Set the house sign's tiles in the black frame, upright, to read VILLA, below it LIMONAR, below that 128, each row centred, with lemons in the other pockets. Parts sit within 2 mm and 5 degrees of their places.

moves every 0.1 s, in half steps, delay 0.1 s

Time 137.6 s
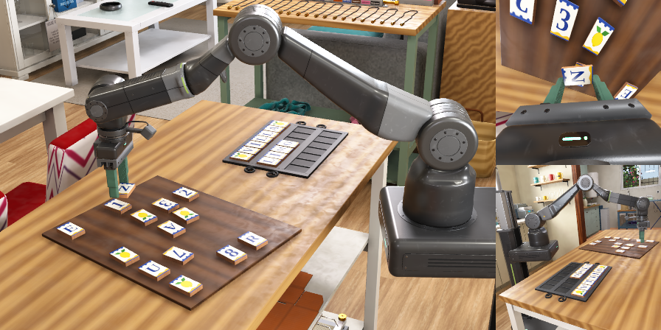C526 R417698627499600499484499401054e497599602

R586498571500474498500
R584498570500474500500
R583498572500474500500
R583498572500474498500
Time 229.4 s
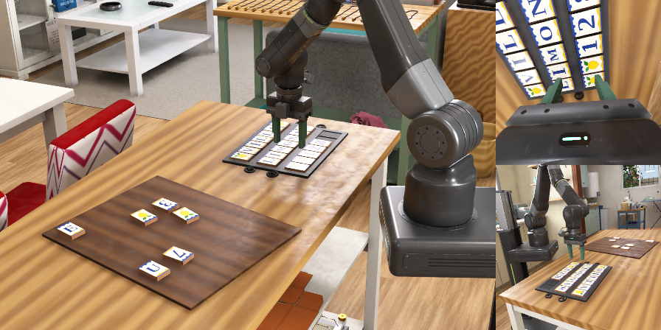C526 R514697681501600500584499446062e543565634

R433500419500508500500
R433498419500508500500
R433498419498508502500
R433498419498508502500
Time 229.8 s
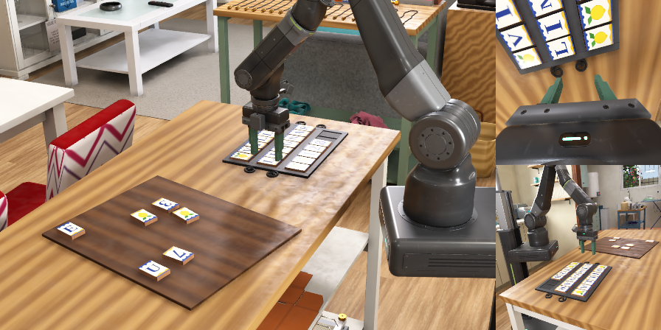C526 R499698664501600500580500440062e536564623

R433500419500506500500
R433500419500506500500
R433498421500508502500
R433498421500508502500
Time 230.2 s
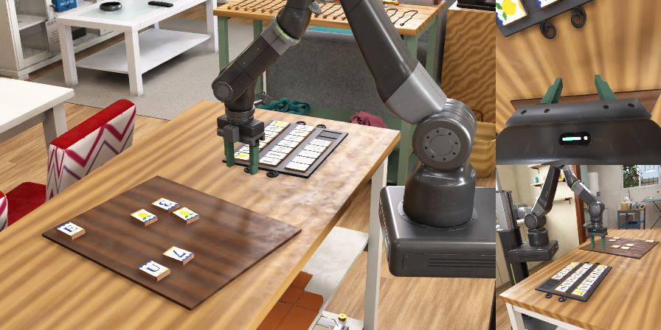C526 R484698646501600500577500436062e530566613

R433498419498508500500
R435500421498508500500
R439504428500506502500
R446510435500506502500
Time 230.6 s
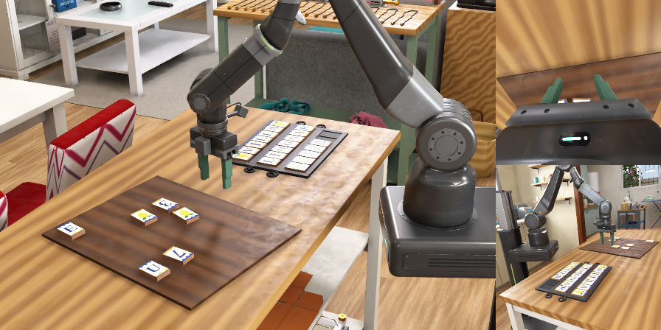C526 R469698629501600500573499431062e523569603

R455514445500508500500
R464518456500508500500
R475520469498506502500
R486518481498504502500
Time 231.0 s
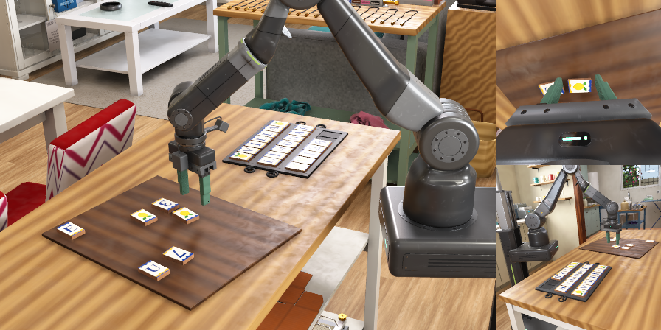C526 R458701617501600500569500427062e517574596

R493510491
R498506496500502500500
hold
hold
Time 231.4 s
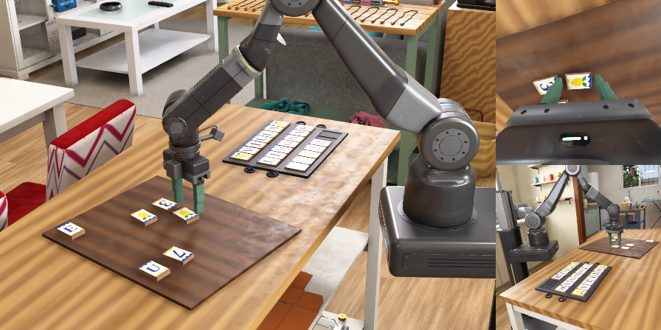C526 R456704614500600500567500426062e514576595

hold
hold
hold
R502498502
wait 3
R502510498
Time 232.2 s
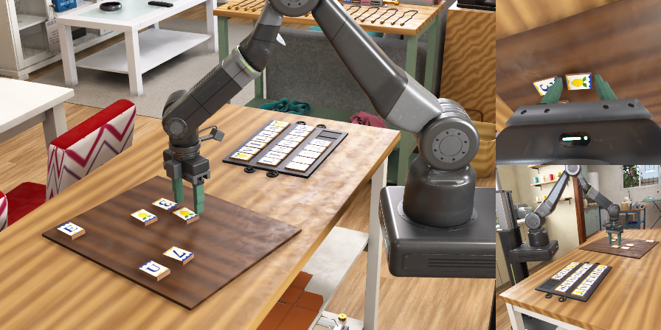C526 R456704614500600500567499426062e514576595

R502520498
R502520498
R502514500
R502508500
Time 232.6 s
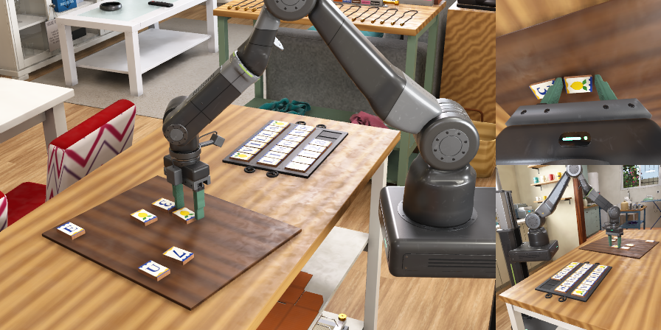C526 R456708614500600500567499426062e512578595

hold
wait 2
R502498500500500500479
hold
hold
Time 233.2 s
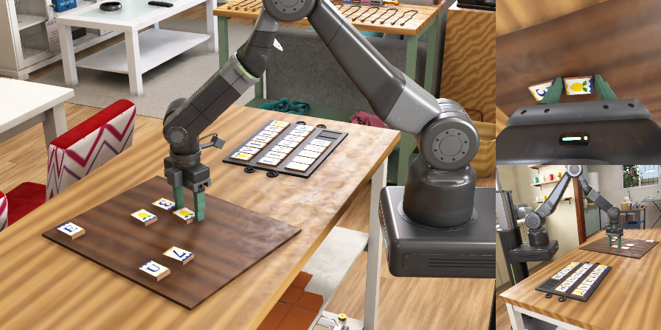C526 R456709614501600500567499426062e512579595

hold
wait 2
R500490500
R500478500
R506468505500508502500
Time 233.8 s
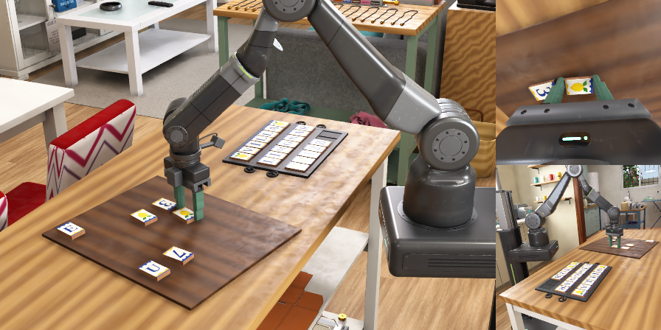C526 R456708614501600500567499426054e512578595

R513462511500524500500
R522464522500536500500
R531472535500538500500
R538478544500538500500
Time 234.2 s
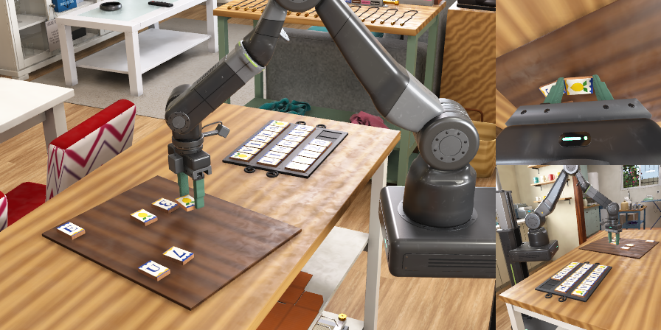C526 R458701617500600500554500416054e517573596

R543484550500538500500
R547492553500538500500
R547496555500538500500
R547498555502536500500
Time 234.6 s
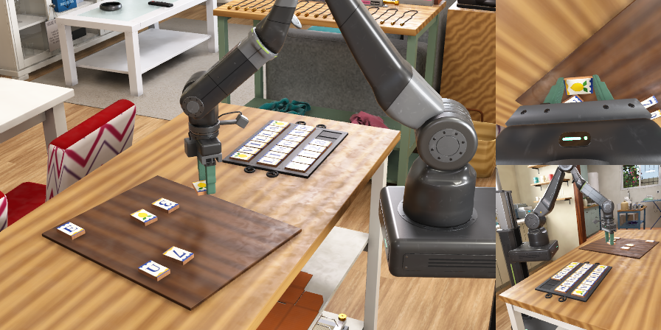C526 R467698627500600499528499404054e523569602

R549500555502536498500
R547498553500538498500
R547498553500538500500
R547498553500538500500
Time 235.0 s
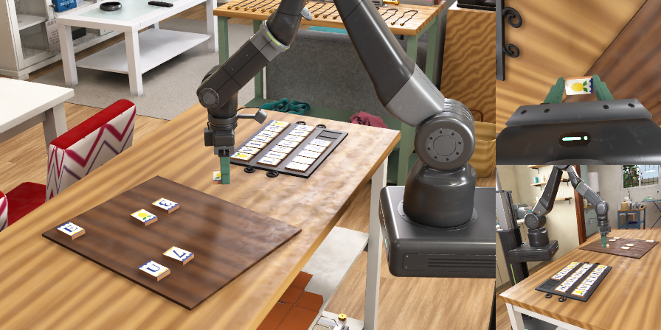C526 R477698639500600500499500400054e527567609

R547500553500538500500
R547498555500536500500
R549498555502536500500
R547498553502538500500
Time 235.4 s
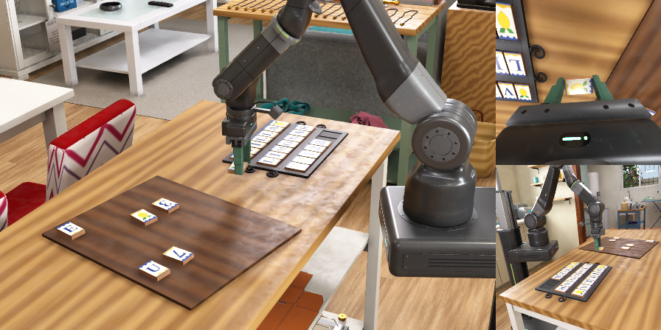C526 R488698651500600499471499404054e531565616

R545498553500538500500
R547498553500538500500
R549498553500538500500
R547498553500536498500
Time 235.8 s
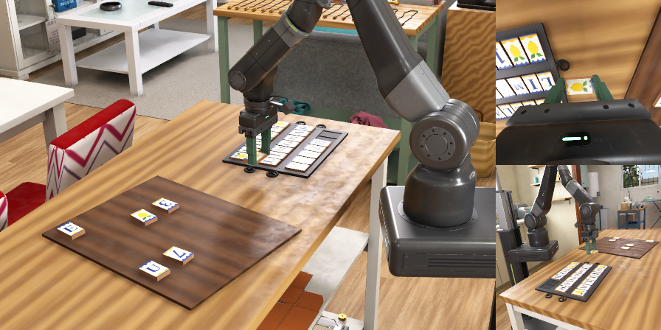C526 R498697664499600499444499417054e536565623

R547498553502536498500
R547500553502538500500
R547498551500538500500
R547498553500538500500
